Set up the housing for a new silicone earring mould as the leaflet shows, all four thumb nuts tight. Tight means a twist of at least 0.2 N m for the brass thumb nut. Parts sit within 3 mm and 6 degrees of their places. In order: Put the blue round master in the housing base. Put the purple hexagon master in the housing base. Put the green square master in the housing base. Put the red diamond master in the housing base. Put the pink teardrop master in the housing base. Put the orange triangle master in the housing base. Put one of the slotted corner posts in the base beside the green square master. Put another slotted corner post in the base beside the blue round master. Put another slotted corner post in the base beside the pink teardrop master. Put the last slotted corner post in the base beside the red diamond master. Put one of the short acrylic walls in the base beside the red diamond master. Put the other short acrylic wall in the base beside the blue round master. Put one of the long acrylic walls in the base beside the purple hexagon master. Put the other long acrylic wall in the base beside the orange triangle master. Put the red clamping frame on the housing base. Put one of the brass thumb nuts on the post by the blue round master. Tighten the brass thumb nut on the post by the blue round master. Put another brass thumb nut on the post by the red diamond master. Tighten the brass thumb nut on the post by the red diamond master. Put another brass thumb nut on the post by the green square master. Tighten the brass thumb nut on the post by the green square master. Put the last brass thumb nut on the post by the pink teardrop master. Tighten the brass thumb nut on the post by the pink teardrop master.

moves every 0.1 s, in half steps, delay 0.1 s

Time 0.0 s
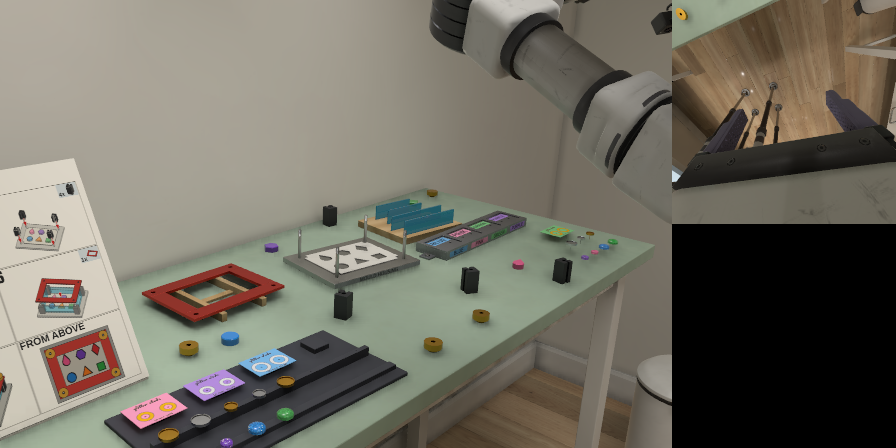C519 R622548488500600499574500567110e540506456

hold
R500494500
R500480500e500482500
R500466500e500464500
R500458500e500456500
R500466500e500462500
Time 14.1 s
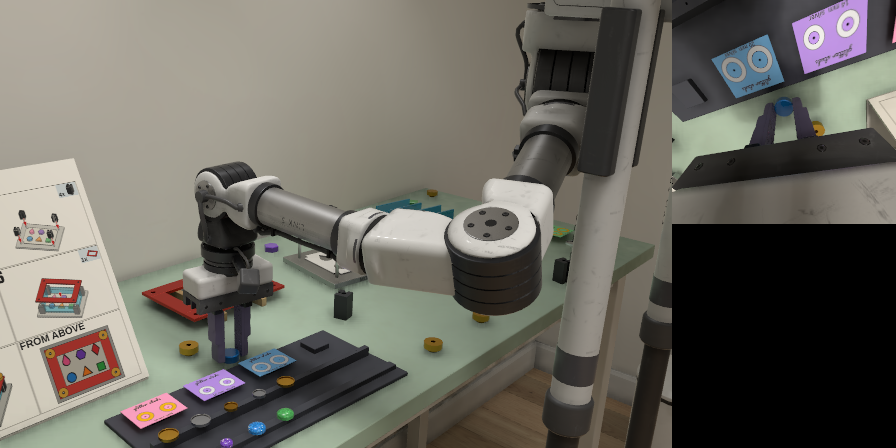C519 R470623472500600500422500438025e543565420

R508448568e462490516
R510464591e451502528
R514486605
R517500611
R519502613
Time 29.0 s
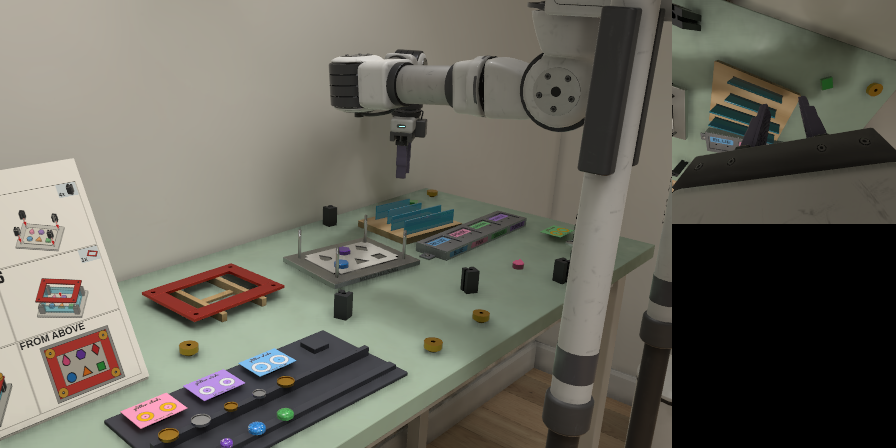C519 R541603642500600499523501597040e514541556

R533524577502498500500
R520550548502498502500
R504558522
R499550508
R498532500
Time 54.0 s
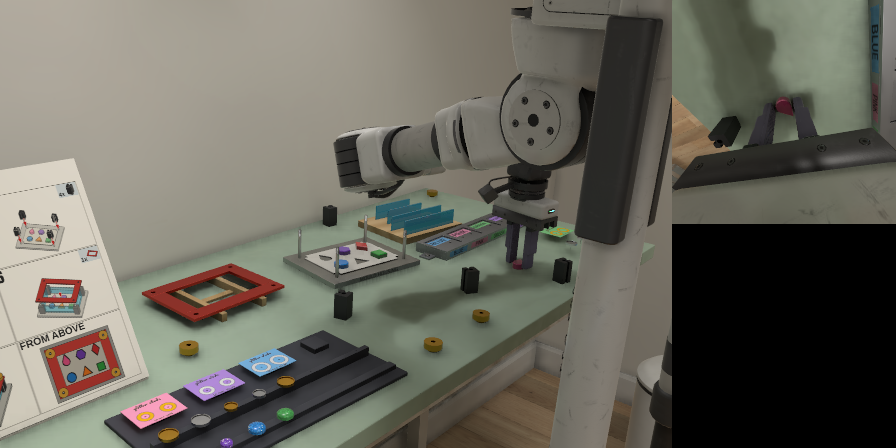C519 R588624565500600500439501579021e515564513

hold
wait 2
R500482500
R492462503500498500500
R465446510500488500500
R436444517500478500500
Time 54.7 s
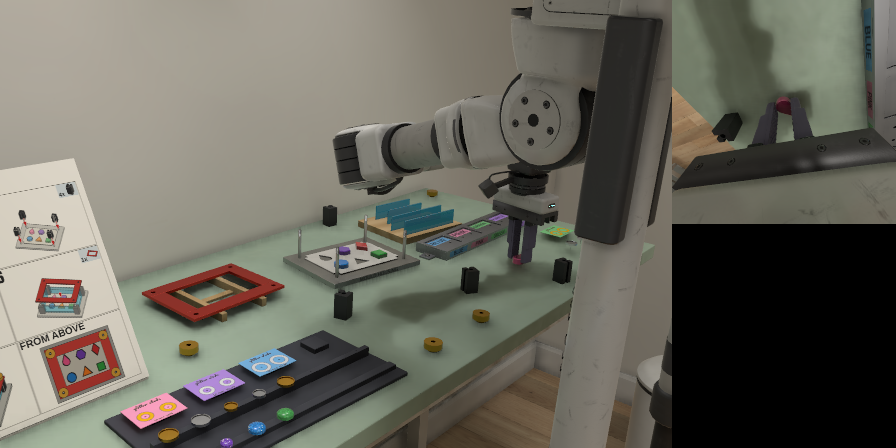C519 R588620566500600500439500579020e514562513

R410464524500468500500e456488471
R397486528500464500500e458500465
R393500528500462500500e459504462
R390500527500462500500
R387500517500462500500
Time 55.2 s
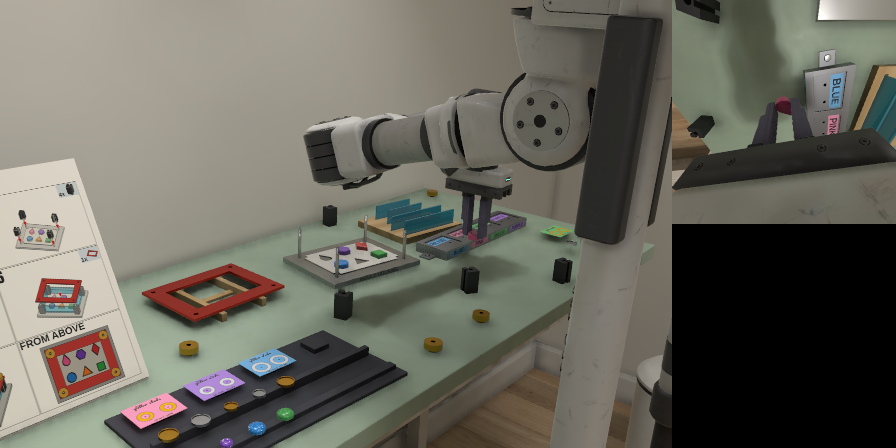C519 R562613572501600500417501556020e502559504

R386500509500460502500
R387500499500460502500
R388500489500460500500
R391500478500462500500
R392500470500462500500e465510440
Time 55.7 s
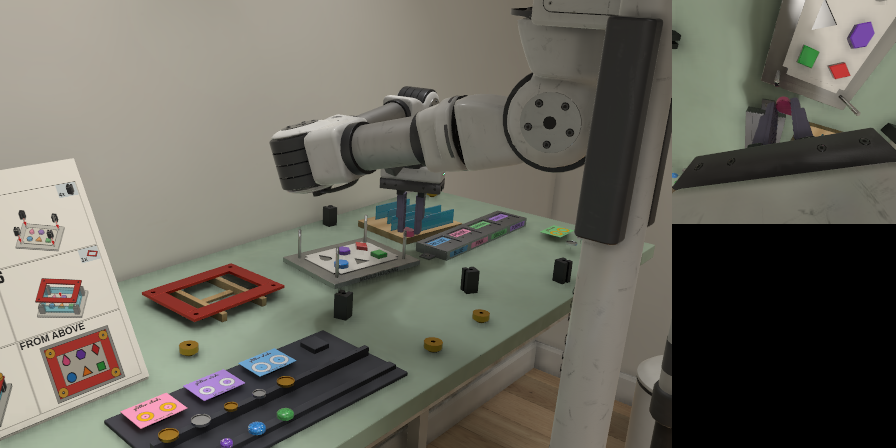C519 R532613572501600500403501523020e491559490

R393500464500462502500
R395502460500462502500
R403504461500464500500
R414506466500468500500
R445518478498480500500
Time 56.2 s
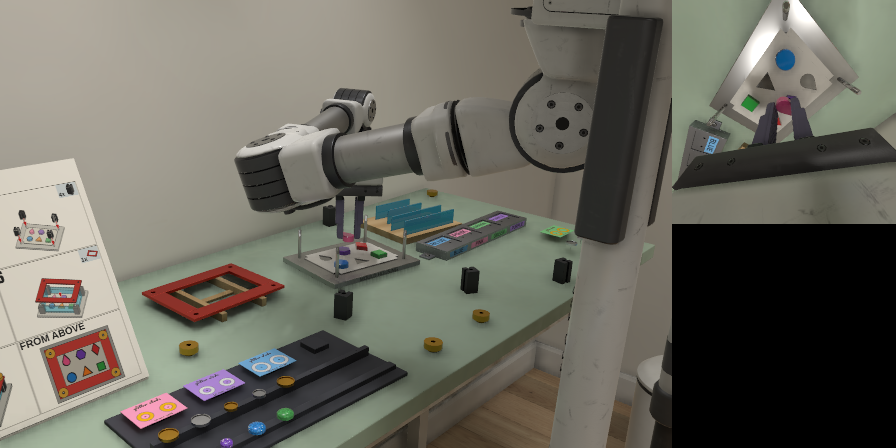C519 R505613562501600501401501489020e483561474

R477530491
R496528498
R500516500
hold
hold
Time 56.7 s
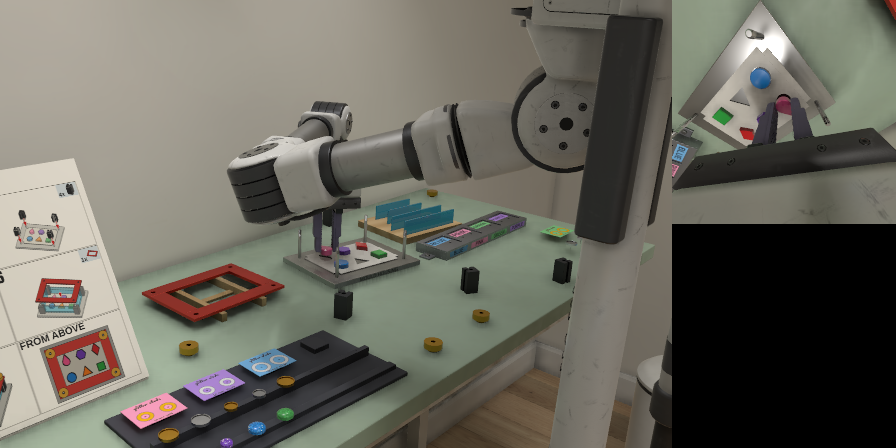C519 R500618560500600500401500483020e483562472

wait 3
R500506502
R498510502
R498512500
R500510500
R500510500
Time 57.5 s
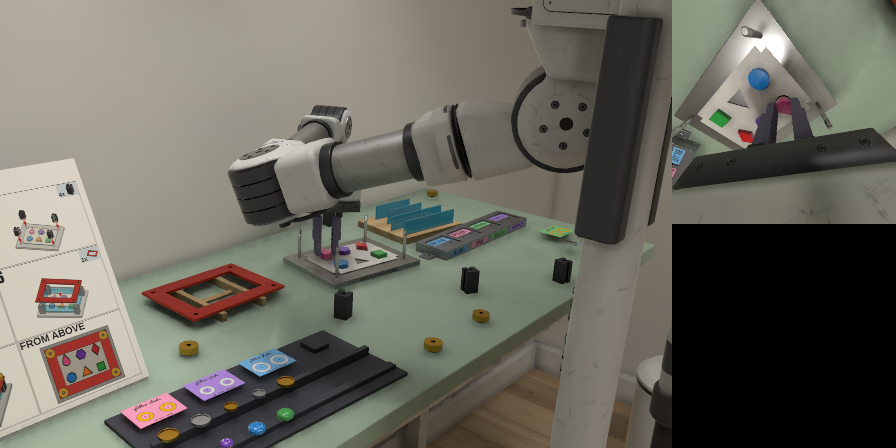C519 R500620560500600500401500483020e483563472

R500508500
hold
hold
hold
R500500500
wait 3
R500500500500500500510
R500500500500500500506
hold
